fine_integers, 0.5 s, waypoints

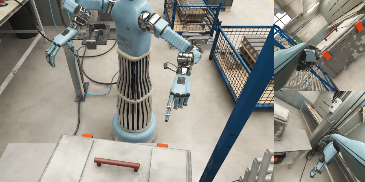R 592 87 411, 0 0 -100, 100 0 0, 108, tips 16 23 126, 25 155 127, 7 155 127, -11 156 122, -28 156 103. L 404 662 322, 16 11 -98, -86 -47 -19, 0, tips 35 -118 86, 32 -167 127, 6 -63 69, -9 -58 64, -21 -58 56. Camera 967 988 1012, -52 -52 -68, -70 71 0
59207,8737,41100,22199,22214,-6,10800,1608,2282,12634,2492,15526,12730,655,15508,12731,-1141,15581,12247,-2804,15589,10297,40447,66210,32171,-25493,15096,-1295,0,3466,-11844,8593,3184,-16717,12714,603,-6258,6888,-908,-5751,6369,-2106,-5786,5621

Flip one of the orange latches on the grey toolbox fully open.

59203,8704,41056,22212,22228,-20,10800,1608,2282,12634,2492,15526,12730,655,15508,12731,-1141,15580,12247,-2805,15589,10297,47101,68871,30171,-25826,13168,-1686,0,3461,-11838,8591,3187,-16719,12714,600,-6242,6995,-930,-5749,6383,-2053,-5782,5633
